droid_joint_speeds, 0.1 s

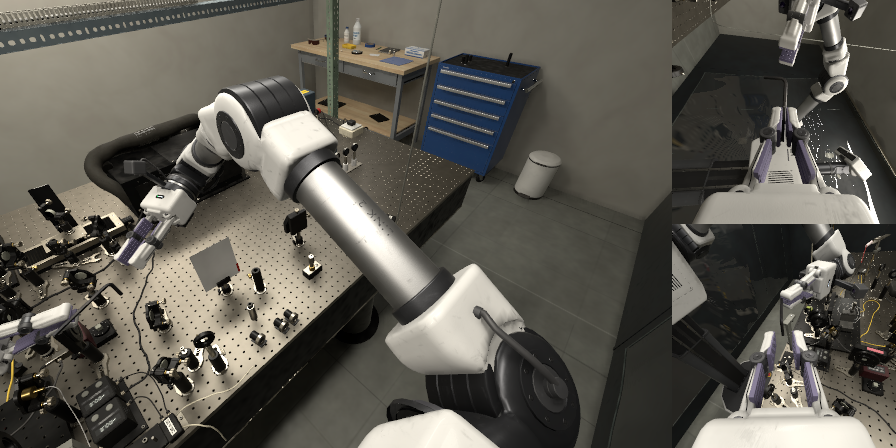R joints 119 2 66 59 -99 -127, 600 -81 1268, -40 87 -30, 92 38 -11, 21. L joints 115 -1 79 78 -106 128, 565 35 1257, -34 -93 10, 9 8 99, 4. Torso joints 832. Camera 115 -62 1652, 50 -55 -67, -73 -68 0

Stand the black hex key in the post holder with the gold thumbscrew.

[0.00, 0.00, 0.00, 0.00, 0.00, 0.00, 0.78, 0.06, 0.01, 0.11, -0.03, 0.01, -0.05, 1.00, 0.000]
